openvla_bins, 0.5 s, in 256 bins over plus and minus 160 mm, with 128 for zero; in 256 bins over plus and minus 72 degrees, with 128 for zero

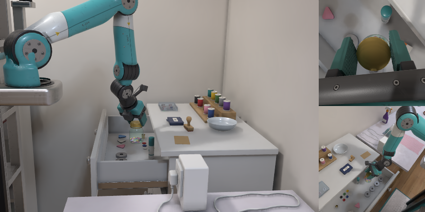R -91 58 1332, 26 64 72, 90 12 -42, 49. Camera 1229, 2 -97 -24

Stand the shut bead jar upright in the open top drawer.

126 179 141 128 128 128 107
